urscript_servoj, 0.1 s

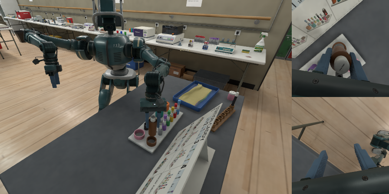R joints 127 57 -117 117 -79 80 -54, 427 -243 913, 18 0 -98, -92 -35 -17, 60. L joints 84 34 -65 48 66 -87 19, 668 355 870, 28 4 -96, 14 -99 0, 37. Torso joints 254. Base. Camera 1152 364 1333, -84 -7 -55, -9 100 1
servoj([2.2177, 0.9897, -2.0440, 2.0445, -1.3749, 1.3918, -0.9509]) # right
rq_move(116) # right
servoj([1.4686, 0.5884, -1.1365, 0.8430, 1.1519, -1.5178, 0.3296]) # left
rq_move(169) # left
set_torso([0.254])
set_base([0.000, 0.000, 0.0000])

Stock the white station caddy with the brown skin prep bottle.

servoj([2.2186, 0.9897, -2.0435, 2.0445, -1.3746, 1.3923, -0.9510]) # right
servoj([1.4466, 0.5924, -1.1363, 0.8507, 1.1490, -1.4982, 0.3342]) # left
rq_move(174) # left
set_base([0.000, 0.000, -0.0001])
